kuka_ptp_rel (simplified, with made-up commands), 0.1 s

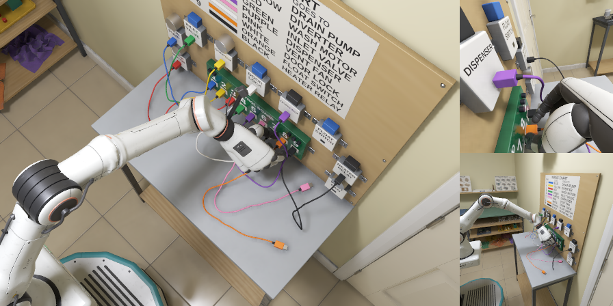R joints 2 39 83 134 -52 -7, 840 -170 129, 68 -6 -73, -25 -96 -15, 10, tips 22 45 176, 22 90 178, 9 62 99, -14 57 92, -31 56 80. Torso joints 493. Base. Camera 362 -460 1368, 27 27 -92, 69 -72 -1

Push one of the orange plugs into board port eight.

PTP_REL {A1 -0.18, A2 -1.93, A3 2.84, A4 -1.98, A5 0.51, A6 1.32}
GRIP(21.2)
SET_index({index_x -0.4, index_y 1.2, index_z 0.2})
SET_ring({ring_x 0.3, ring_y -0.4, ring_z 0.9})
